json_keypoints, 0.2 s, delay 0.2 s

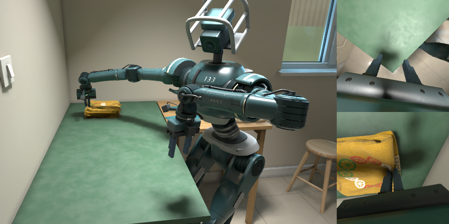R 337 -799 62, -15 -36 -92, 94 -34 -2, 5. L 349 179 173, 9 -8 -99, -99 -5 -9, 54. Base. Camera 876 868 616, -54 -78 -33, -83 56 3
{"right": {"points": [354.6, -755.8, 173.2, 325.2, -794.4, 62.7, 348.9, -802.8, 62.2]}, "left": {"points": [337.7, 188.7, 292.3, 312.1, 177.0, 170.0, 385.6, 180.4, 176.6]}, "base": [0.0, 0.0, 0.000]}

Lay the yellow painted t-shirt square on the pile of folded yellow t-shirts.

{"right": {"points": [356.0, -754.7, 171.7, 329.4, -795.0, 61.2, 352.8, -803.2, 61.3]}, "left": {"points": [337.7, 188.6, 292.3, 312.2, 176.9, 169.9, 385.7, 180.3, 176.5]}, "base": [0.0, -0.1, 0.000]}
